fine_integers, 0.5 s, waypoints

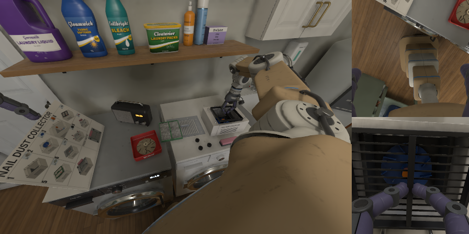R 246 -704 130, -1 8 -100, 56 83 7, 2, tips 0 -10 145, 0 9 146. L 398 95 486, 0 0 -100, 0 -100 0, 126, tips 0 75 146, 0 -74 147. Base. Head -45 44. Camera 73 -62 645, 51 -51 -70, -71 -71 0
24593,-70358,12977,-9107,-29712,-1220,213,0,-996,14507,0,876,14563,39769,9509,48608,-31395,1,20,12610,0,7456,14601,0,-7406,14654,0,0,0,-7841,7687

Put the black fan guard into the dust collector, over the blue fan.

24645,-70775,12013,-9173,-29966,-426,0,0,412,13805,0,-1286,13466,39842,9537,48570,-31408,3,47,12610,0,7457,14601,0,-7407,14654,3,-2,-3,-7834,7683
